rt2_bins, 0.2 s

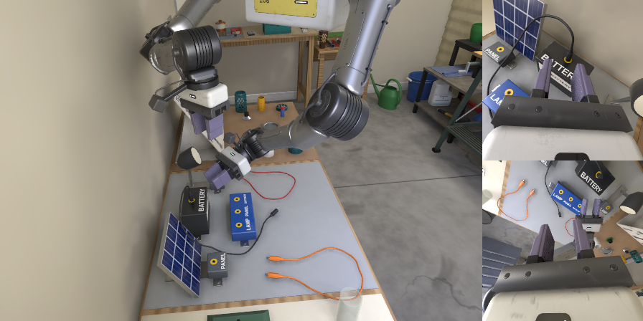R 492 86 364, 0 0 -100, 0 -100 0, 32. L 420 -4 137, 93 -21 -32, -23 -97 -2, 32. Base. Camera 889 556 697, -60 -57 -57, -66 75 -6

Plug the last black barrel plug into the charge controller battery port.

0 128 128 128 128 128 128 167 110 147 135 153 167 148 167 128 128 128
